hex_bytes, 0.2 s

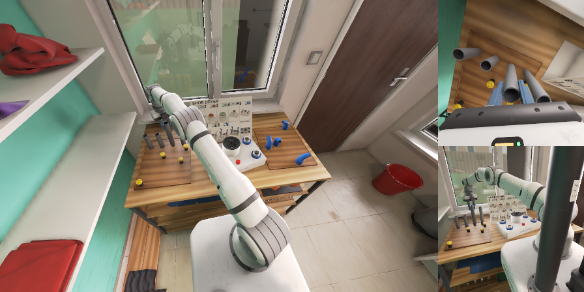R -325 599 688, 0 100 0, 80 0 59, 31. Base. Head -12 49. Camera 790, 0 75 66, 100 0 0

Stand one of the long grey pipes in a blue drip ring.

7A981D672800800800D2C800800800800800
